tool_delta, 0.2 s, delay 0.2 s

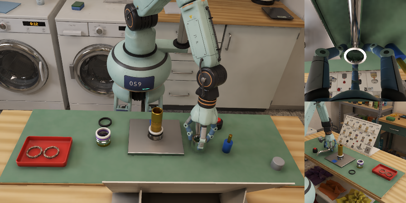R 208 718 700, -3 98 -17, 81 -8 -57, 49, tips 0 -32 147, 28 16 147, -29 17 147. Base. Camera 764, 3 62 79, 100 -5 0

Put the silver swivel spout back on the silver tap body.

R500500498500500500483t500529487i466481480m536480479 B500500500
